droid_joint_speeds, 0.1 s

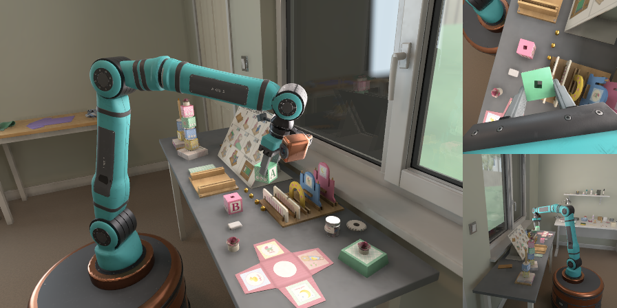R joints 47 10 93 8 95 22, 506 -441 178, -11 33 -94, 94 34 0, 50. Base. Camera 1 -1142 553, 45 82 -35, 86 -50 -7

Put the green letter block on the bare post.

[-0.41, -0.25, 0.15, -0.25, 0.09, -0.83, 0.63, 0.000, 0.000, 0.00]
